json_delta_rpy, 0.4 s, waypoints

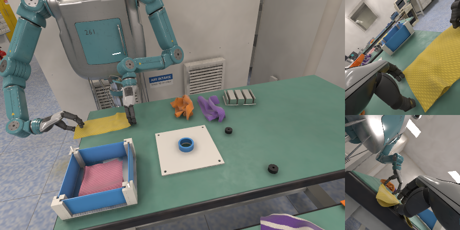R 387 -147 21, 2 77 -64, 2 64 77, 12, tips 16 32 124, 21 60 125, 4 58 125. L 372 80 15, -1 0 -100, -100 0 1, 62, tips 15 -8 124, 21 -86 125, 4 -85 125. Base. Camera 1102 175 503, -81 10 -57, 18 98 -8

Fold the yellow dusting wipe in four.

{"right": {"position": {"x": 0.5, "y": -1.2, "z": -1.1}, "grip": 0.00, "thumb": {"thumb_x": -0.7, "thumb_y": 7.3, "thumb_z": 0.0}, "index": {"index_x": 0.0, "index_y": -7.4, "index_z": 0.1}, "middle": {"middle_x": 0.0, "middle_y": -8.0, "middle_z": 0.1}}, "left": {"position": {"x": 0.0, "y": 0.0, "z": -0.1}, "grip": 0.64, "thumb": {"thumb_x": 0.1, "thumb_y": -0.5, "thumb_z": 0.0}, "index": {"index_x": 0.0, "index_y": 0.4, "index_z": 0.0}, "middle": {"middle_x": 0.1, "middle_y": -0.4, "middle_z": 0.2}}}
